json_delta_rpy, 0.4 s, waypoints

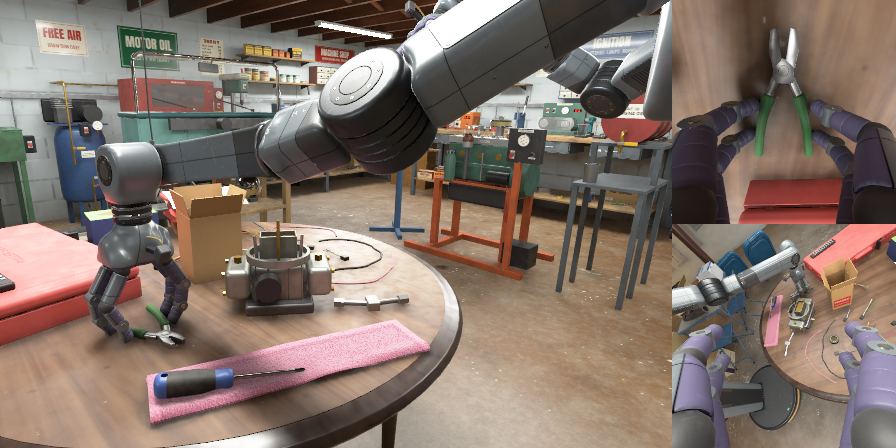R 628 -55 473, -10 80 -60, 90 -19 -40, 151, tips 22 -87 176, 22 87 176, -22 87 176, -22 -87 176. L 700 548 18, 0 0 -100, -12 99 0, 63, tips 22 42 176, 22 -40 175, -22 -50 176, -22 49 176. Camera -22 779 385, 70 -67 -27, -69 -73 2

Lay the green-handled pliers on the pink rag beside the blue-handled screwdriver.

{"right": {"position": {"x": 0.2, "y": 0.0, "z": 0.0}}, "left": {"position": {"x": 0.0, "y": 0.1, "z": 0.2}, "rotation": {"roll": -0.1, "pitch": 0.1, "yaw": 0.0}, "grip": 0.17, "thumb": {"thumb_x": 0.0, "thumb_y": -23.8, "thumb_z": -6.1}, "index": {"index_x": 0.0, "index_y": 32.5, "index_z": -9.5}, "middle": {"middle_x": 0.0, "middle_y": 34.2, "middle_z": -6.2}, "ring": {"ring_x": 0.0, "ring_y": -35.2, "ring_z": -6.6}}}
